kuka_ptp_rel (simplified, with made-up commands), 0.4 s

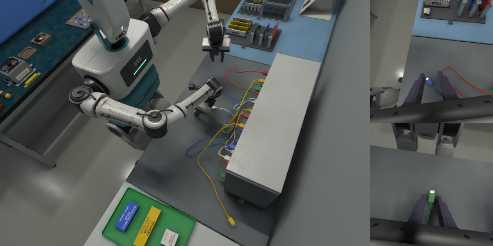R joints 85 -2 -99 72 108 -86 -108, 371 66 17, -35 0 -94, 1 100 0, 30. L joints 113 60 -109 120 94 -104 164, 361 342 137, -9 33 -94, 96 28 0, 38. Torso joints 317. Base. Camera 712 -481 968, -33 41 -85, 88 46 -13

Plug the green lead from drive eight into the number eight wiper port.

R: PTP_REL {A1 -0.07, A2 -0.15, A3 0.01, A4 -0.14, A5 -0.09, A6 -0.14, A7 -0.44}
R: GRIP(0.0)
